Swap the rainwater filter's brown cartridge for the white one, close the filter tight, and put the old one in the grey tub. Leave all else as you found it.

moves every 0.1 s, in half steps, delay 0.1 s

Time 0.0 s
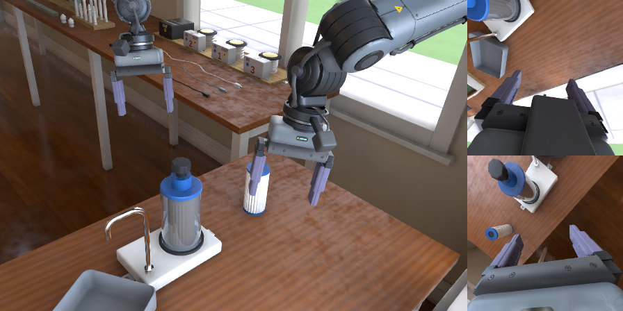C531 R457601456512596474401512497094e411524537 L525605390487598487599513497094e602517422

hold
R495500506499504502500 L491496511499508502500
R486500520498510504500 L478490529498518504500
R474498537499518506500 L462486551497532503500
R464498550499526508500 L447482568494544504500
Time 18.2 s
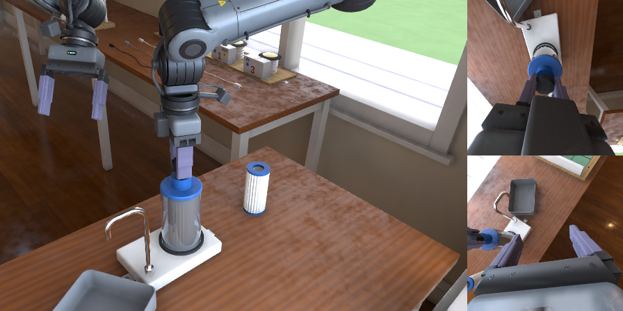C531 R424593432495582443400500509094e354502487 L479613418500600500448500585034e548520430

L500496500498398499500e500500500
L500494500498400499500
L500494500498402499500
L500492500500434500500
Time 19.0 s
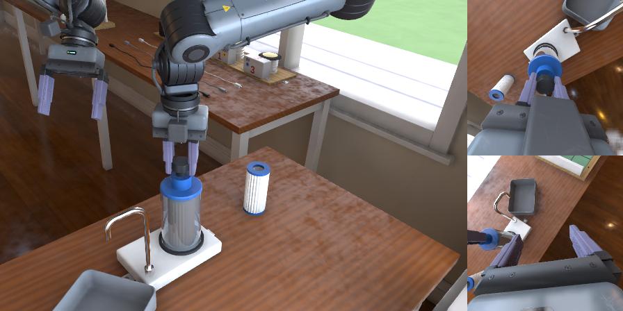C531 R424593432495582443400500509094e354502487 L479613418500600500400500504034e548524432

hold
hold
hold
L500500500500500500511
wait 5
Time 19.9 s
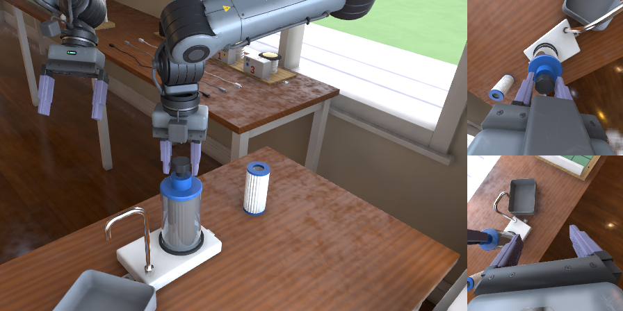C531 R424593432495582443400500509094e354502487 L479613418500600500400500504045e548524432

hold
L500498500500528500500
L500494500500570500500
L500494500500594500500e492456470
L500498500501598498500
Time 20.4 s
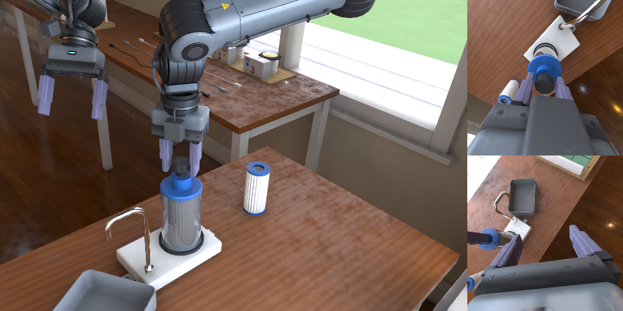C531 R424593432495582443400500509094e354502487 L479612418500600500408500538045e548519429

L501500498501600498500
L501500503502600501500e492468483
L502500501500600500500
L501500498500600500500
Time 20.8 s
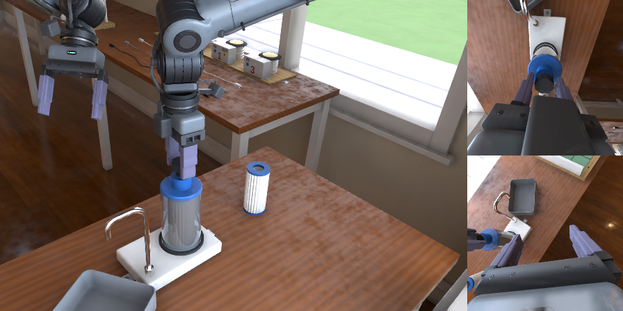C531 R424593432495582443400500509094e354502487 L479612418500600500461500592045e545512425

L497500501502602501500
L498500499500602500500
L500500500500600500500
L502500501500600500500
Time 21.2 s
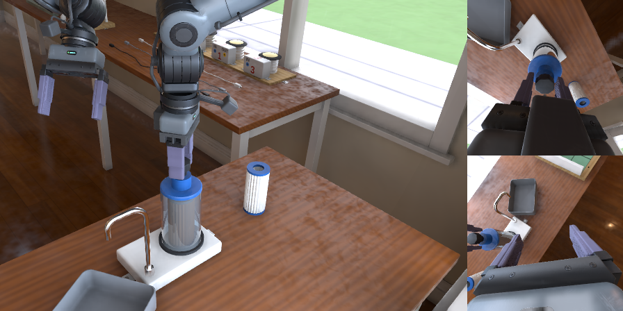C531 R424593432495582443400500509094e354502487 L479612418500600500537500593045e542506422

L500500500500600500500
L500500500500600500500
L500500500500600500500
L500500500500600500500e475464493
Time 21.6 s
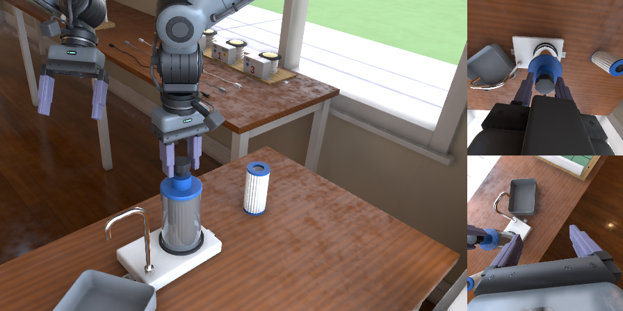C531 R424593432495582443400500509094e354502487 L479612418500600500592500540045e539499420

L500500500500600500500e480474495
L500500500500600500500e492494499
L500500500501600498500e502504501
L500500500500600500500e500504500
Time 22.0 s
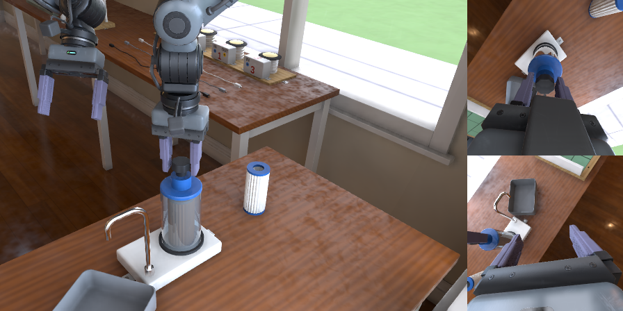C531 R424593432495582443400500509094e354502487 L479612418500600500594499465045e536496420

L501500498502600501500e498498499
L501500498500602500500e498498499
L498500499500602500500e502504501
L499500502500600500500e502502501
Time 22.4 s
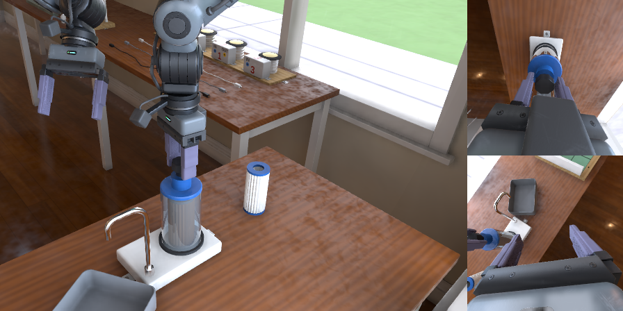C531 R424593432495582443400500509094e354502487 L479612418500600500541499409045e536496420

L502500501500600500500e498498499
L501500498500600500500e498498499
L500500500500574500500
L500500500500532500500
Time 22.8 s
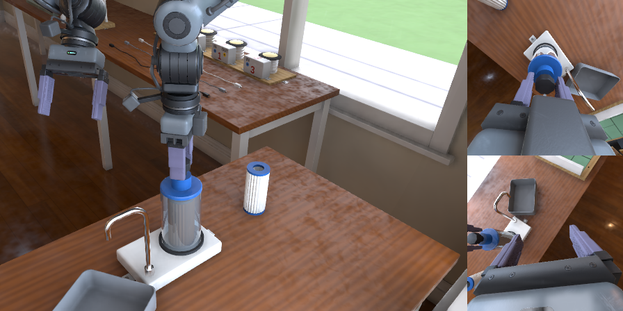C531 R424593432495582443400500509094e354502487 L479612418500600500469500405045e536495420

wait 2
L500500500500500500460
L500500500500500500460
L500500500500500500460
hold
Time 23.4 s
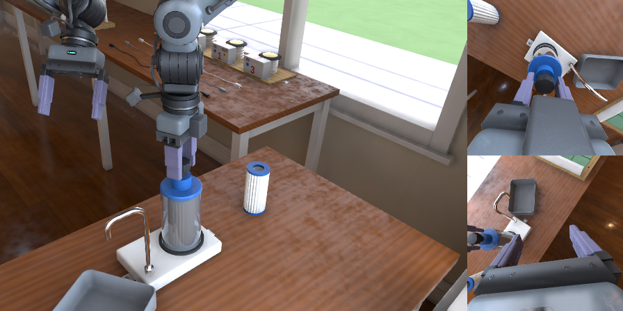C531 R424593432495582443400500509094e354502487 L479612418500600499462500408044e536495420

hold
L500500500500500500465
hold
L500500500500472500500
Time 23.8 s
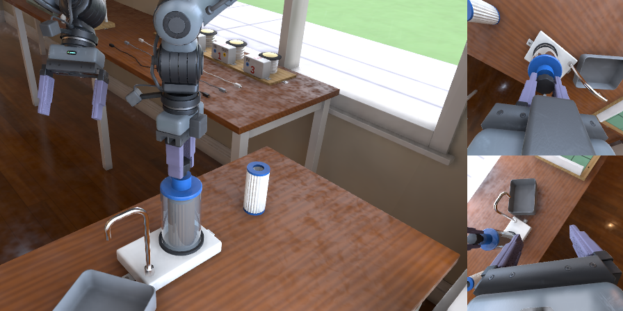C531 R424593432495582443400500509094e354502487 L479612418500600500462500408034e536495420

L500500500500430500500
L500500500500406500500
L500500500500400500500
L500500500500400500500
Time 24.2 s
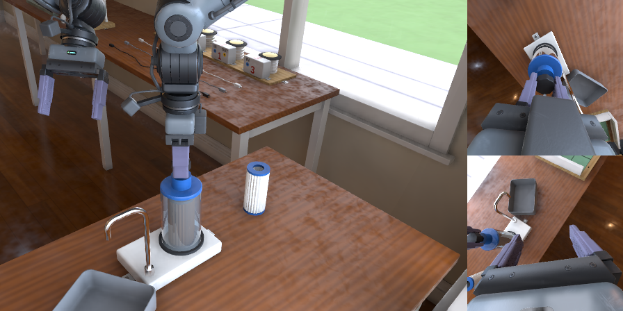C531 R424593432495582443400500509094e354502487 L479612418501600500525500403034e540501421

L500500500500400500500
L500500500500400500500
L500500500500400500500
L500500500500400500500
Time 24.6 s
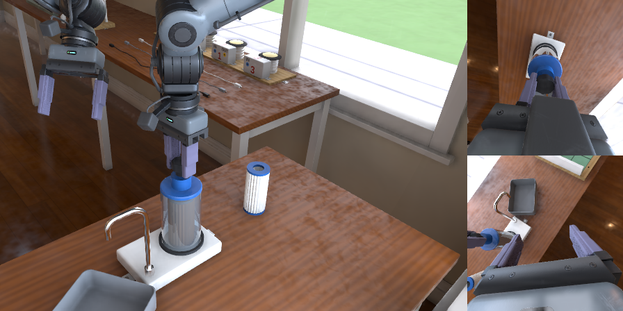C531 R424593432495582443400500509094e354502487 L479612418501600500585500448034e544509424

L500500500500398500500
L500500500498398499500
L500500500498400499500
L500500500500400500500
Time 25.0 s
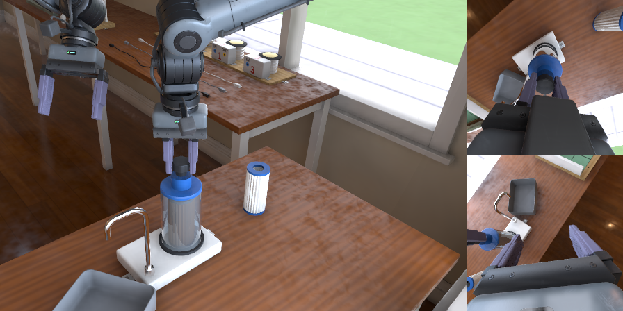C531 R424593432495582443400500509094e354502487 L479612418500600500597500523034e546516427

L500500500500400500500
L500500500500400500500e503514508
L500500500500400500500e501504503
L500500500498400499500e500500500
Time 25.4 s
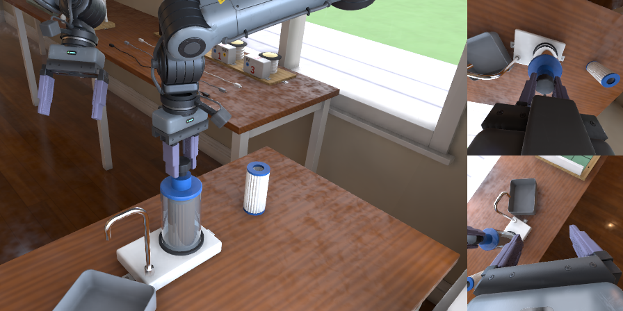C531 R424593432495582443400500509094e354502487 L479612418500600500553500585034e547520429

L500500500498398499500e500500500
L500500500500398500500e500500500
L500500500500400500500e500498500
L500498500498400499500e502502501
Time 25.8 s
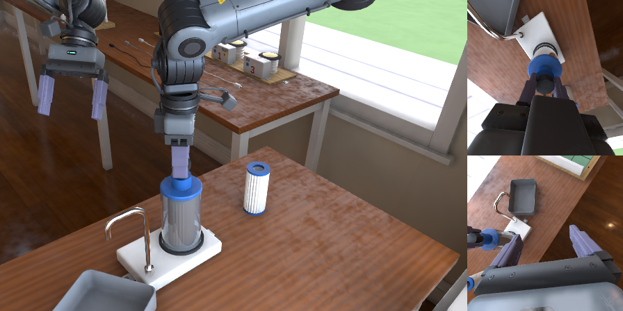C531 R424593432495582443400500509094e354502487 L479612418500600500479500598034e547520429

L500498500498398499500e501498498
L500496500498400499500e500494496
L500496500498400499500e500498500
L500494500498400499500
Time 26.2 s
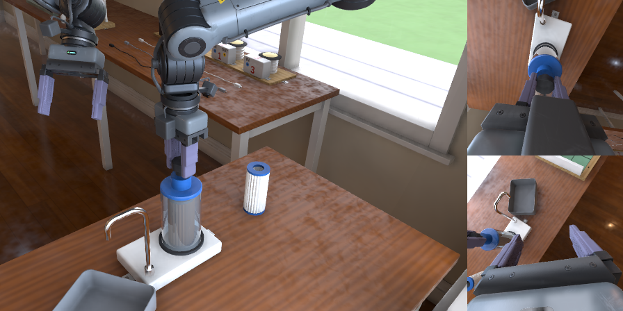C531 R424593432495582443400500509094e354502487 L479612418500600500416500554034e548520429

L500494500498400499500
L500494500500426500500
L500494500500468500500
L500494500501492498500
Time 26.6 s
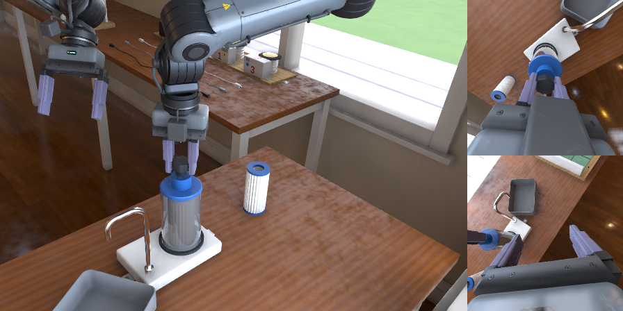C531 R424593432495582443400500509094e354502487 L479612418500600500400500505034e548524432

hold
L500500500500500500500
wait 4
L500500500500500500511
hold
